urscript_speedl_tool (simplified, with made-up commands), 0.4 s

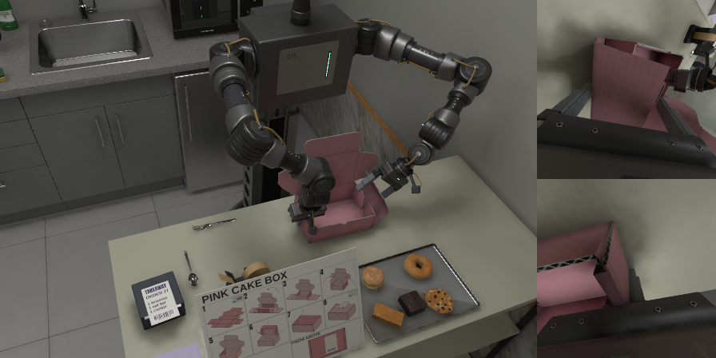R 166 1171 950, -9 96 27, -95 0 -31, 9. L 390 1090 1016, -66 73 -15, -70 -68 -23, 110. Base. Camera 1194, 3 71 70, 100 -5 0

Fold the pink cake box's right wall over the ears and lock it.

right: speedl(in_tool([0.000, 0.000, 0.000, 0.00, 0.00, 0.00]), a=5)
right: rq_move(255)
left: speedl(in_tool([0.001, 0.078, 0.025, -0.09, 0.02, -0.01]), a=5)
left: rq_move(7)
set_base([0.000, 0.000, 0.000])
